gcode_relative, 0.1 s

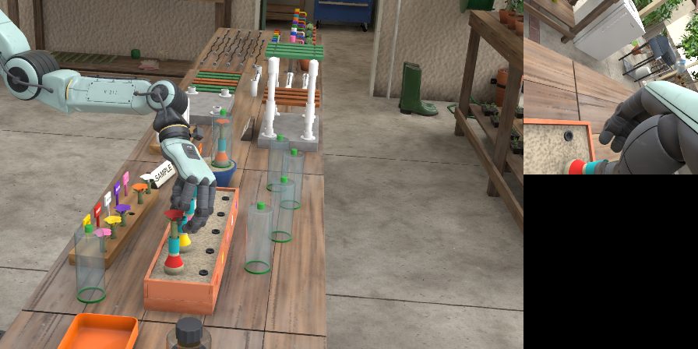R 809 -196 167, -12 -32 -94, 85 -52 7, 22, tips 19 35 148, 31 76 150, 9 77 150, -13 48 79. Base. Camera 1269 -1466 817, -22 90 -37, 97 25 5

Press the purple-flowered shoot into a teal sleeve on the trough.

G91 G1 X0.4 Y5.0 Z8.3 A0.0 B0.0 C0.0 S22.3
